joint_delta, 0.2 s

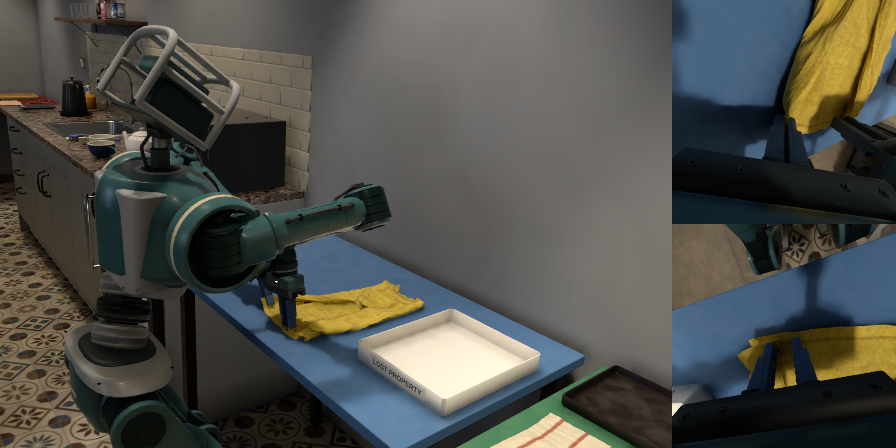R joints 99 10 -118 114 90 -73 105, 320 -43 825, 0 -20 -98, 6 98 -20, 21. L joints 94 50 -124 123 -90 31 57, 345 89 821, 0 -55 -83, -13 -83 55, 3. Torso joints 357. Base. Camera -407 -1133 1507, 59 75 -31, 79 -60 5

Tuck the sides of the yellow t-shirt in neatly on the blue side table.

R497537513525482535495500 L500500500500501500499499 B500500500
